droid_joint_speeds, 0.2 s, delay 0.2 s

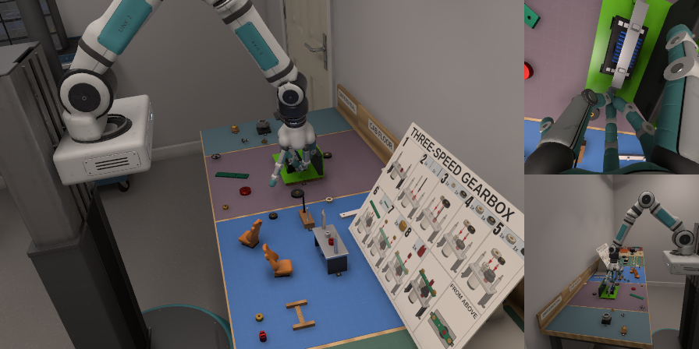R joints 1 38 113 23 28 17, 550 40 61, 5 18 -98, 80 -60 -7, 2, tips 0 -8 145, 104 -34 136, 6 6 146, -7 8 146, -106 -34 135. Torso joints 771. Base. Camera 313 -1048 709, 10 85 -52, 98 -18 -11

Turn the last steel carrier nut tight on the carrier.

[-0.01, -0.04, 0.01, -0.04, 0.01, -1.46, 0.97, 0.000, -0.005, 0.000, 0.000, 0.000, 0.000, 0.005, 0.002, 0.000, -0.003, 0.005, 0.001, 0.000, 0.000, 0.000, 0.001, 0.000, 0.000, 0.00]
